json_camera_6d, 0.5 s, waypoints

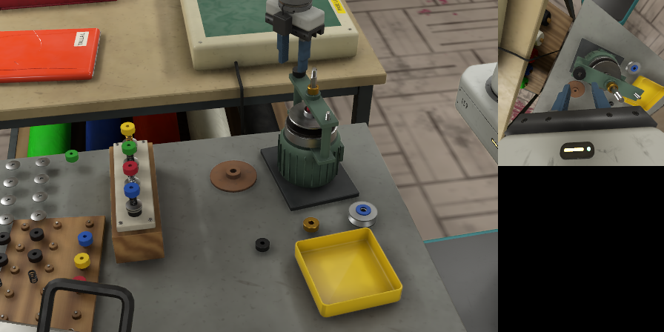R 87 -208 1463, 0 78 63, 71 44 -55, 40. Base. Camera 1020, 0 -77 -64
{"arm": {"position": [0.087, -0.208, 1.463], "rotation": [0.704, -0.449, 0.550, 0.711, 0.441, -0.549], "gripper": 0.040}, "base": [0.000, 0.000, 0.000]}

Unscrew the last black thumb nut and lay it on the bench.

{"arm": {"position": [0.101, -0.213, 1.479], "rotation": [0.802, -0.380, 0.462, 0.598, 0.509, -0.619], "gripper": 0.040}, "base": [0.000, 0.000, 0.000]}
